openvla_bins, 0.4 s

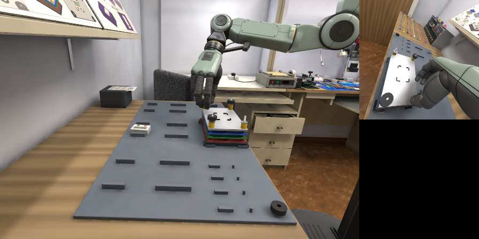R 94 -61 687, -3 93 36, -49 30 -82, 44, tips 18 21 149, 31 84 150, 8 84 149, -13 49 79. Base. Camera 281, 3 -93 -36

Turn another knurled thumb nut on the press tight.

102 128 126 128 128 128 76 128 133 127 128 128 128 128 128 128 128 128 128 128 128 128
